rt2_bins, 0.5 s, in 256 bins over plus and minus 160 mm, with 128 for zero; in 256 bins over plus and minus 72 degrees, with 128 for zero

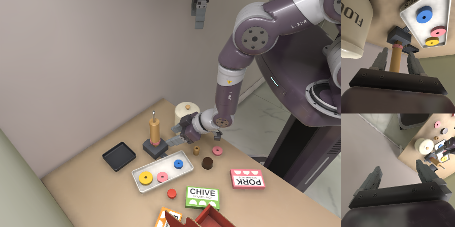R 333 -246 406, 0 0 -100, 0 100 0, 94. L 434 52 110, 65 -24 -72, 36 93 1, 54. Base. Camera 488 588 783, -5 -69 -72, -100 6 1

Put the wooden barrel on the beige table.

0 128 128 128 128 128 128 0 142 123 128 128 127 128 109 128 128 128
